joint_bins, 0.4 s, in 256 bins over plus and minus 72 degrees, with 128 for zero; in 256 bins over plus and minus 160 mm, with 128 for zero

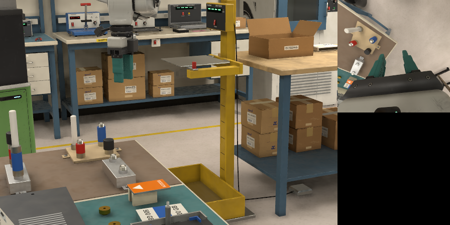R joints -75 71 91 113 -72 -97 -67, 699 107 1060, -1 0 -100, -50 87 0, 48. Torso joints 581. Base. Camera 2048 -703 1345, -79 57 -25, 59 81 -2

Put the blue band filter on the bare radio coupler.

145 115 131 123 142 128 87 130 128 128 128 128
